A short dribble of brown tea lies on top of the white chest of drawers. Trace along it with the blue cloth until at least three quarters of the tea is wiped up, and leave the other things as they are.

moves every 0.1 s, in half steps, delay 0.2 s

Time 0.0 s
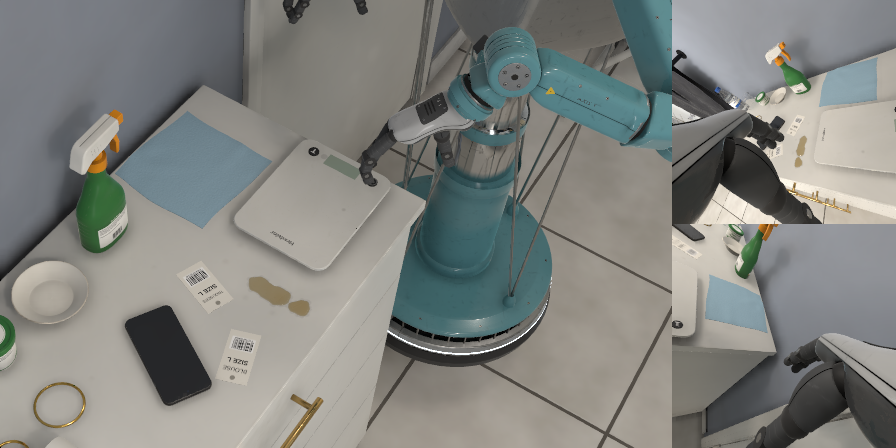C552 R522812604500600500403500477096t515488623i521606624m504606625e570801668 L549793506500600500597500523096t515512623i521394624m504394625e641767508

hold
L488504506
L468512518
L444522529
L425528539
L415532545e412506477
L411534545e404534501
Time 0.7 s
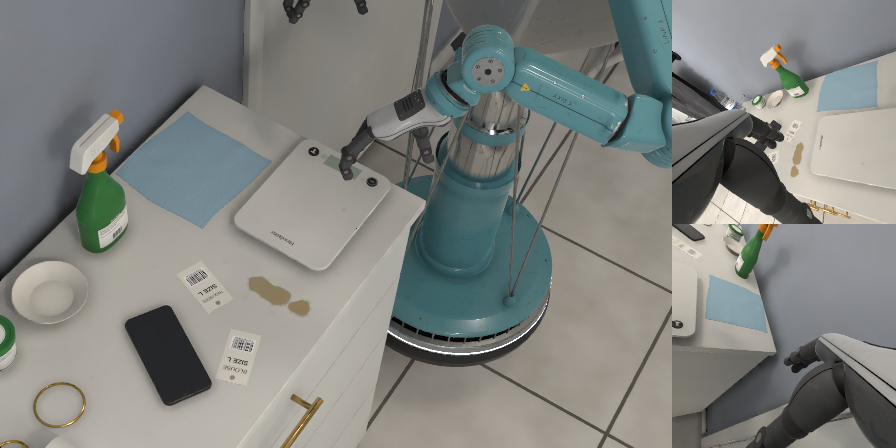C552 R522812604500600500403500477096t515488623i521606624m504606625e570801668 L540797511500600500597500523096t515512623i521394624m504394625e635766504

L411534547e402554521
L411532549e403558535
L409532549
L409532549
L411534549
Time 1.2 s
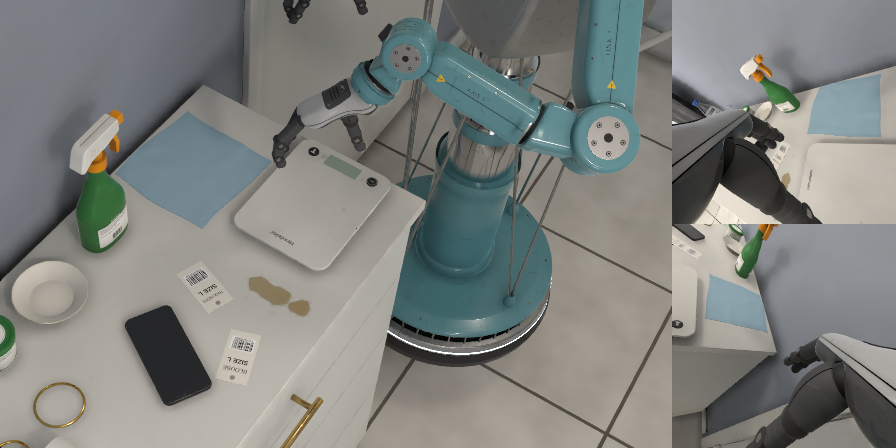C552 R522812604500600500403500477096t515488623i521606624m504606625e570801668 L517806523501600500597499523096t515512623i521394624m504394625e610774505

L411534549
L411534549
L411532547
L411534547
L413540547
